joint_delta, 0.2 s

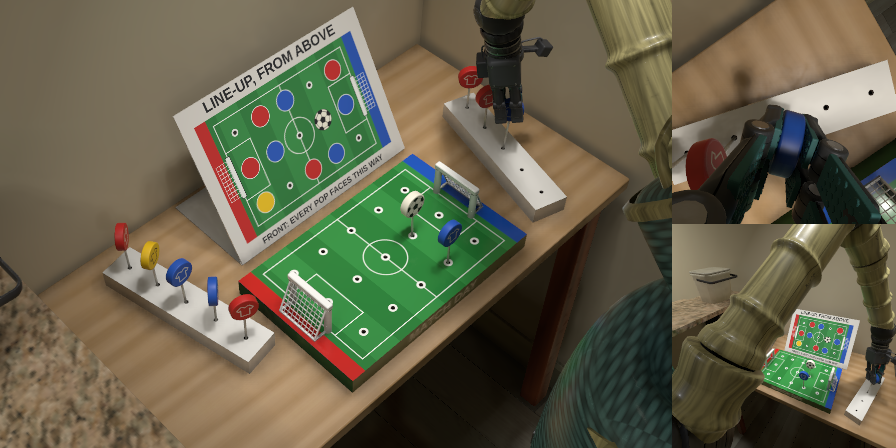R joints 135 18 -30 100 -1 -38 116, 612 -630 136, -17 -9 -98, -51 86 1, 14. Torso joints 669. Camera 10 686 1462, 39 -52 -76, -79 -61 0

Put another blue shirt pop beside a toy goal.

R539480494515490478475497
